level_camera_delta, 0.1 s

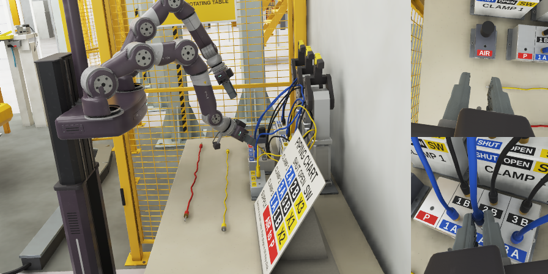R 142 591 1680, 70 63 34, 44 0 -90, 13. L 87 451 1940, 41 91 -9, -17 -2 -99, 25. Base. Camera 702, -3 31 95, 100 8 0

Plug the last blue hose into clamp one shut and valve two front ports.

R499508500500500500487 L500500500 B500500500
